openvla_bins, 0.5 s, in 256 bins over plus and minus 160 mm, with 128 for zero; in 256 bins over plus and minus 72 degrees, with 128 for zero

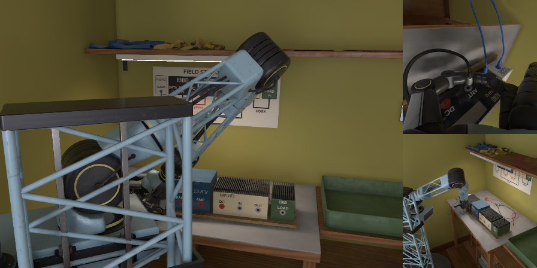R -227 264 1384, -56 63 54, -74 -68 2, 10, tips 0 -18 156, 30 124 158, 0 15 159, -30 122 159. Base. Camera 636, 1 -97 -24

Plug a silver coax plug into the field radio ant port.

130 126 135 132 131 128 0 128 128 128 128 128 128 128 128 128 128 128 128 128 128 128
